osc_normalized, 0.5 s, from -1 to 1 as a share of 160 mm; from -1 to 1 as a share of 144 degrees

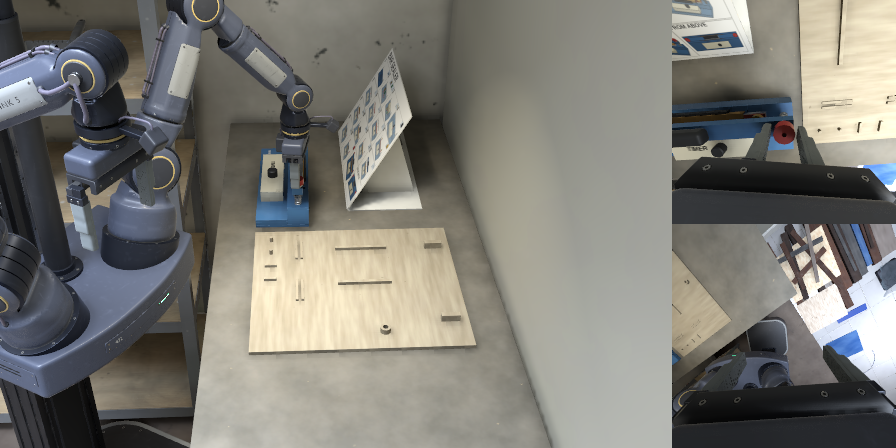R 380 -230 520, 0 0 -100, 0 -100 0, 110. L 224 530 132, 0 0 -100, 34 -94 0, 36. Base. Camera 1055 -919 1138, -37 74 -56, 89 45 0

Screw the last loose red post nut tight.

[0.000, 0.000, 0.000, 0.000, 0.000, 0.000, -1.00, 0.004, -0.001, 0.002, 0.000, 0.000, 0.064, 0.70, 0.000, 0.000, 0.000]
